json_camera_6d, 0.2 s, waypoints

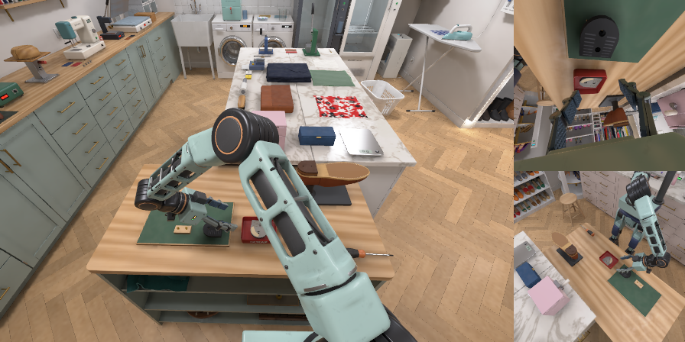R -104 159 791, 64 34 69, -41 -61 68, 87. Base. Camera 765, 0 -72 -69
{"arm": {"position": [-0.104, 0.159, 0.791], "rotation": [-0.656, 0.712, 0.250, -0.407, -0.613, 0.677], "gripper": 0.087}, "base": [0.000, 0.000, 0.000]}

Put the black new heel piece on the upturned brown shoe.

{"arm": {"position": [-0.123, 0.159, 0.791], "rotation": [-0.659, 0.658, 0.365, -0.255, -0.652, 0.715], "gripper": 0.088}, "base": [0.000, 0.000, 0.000]}
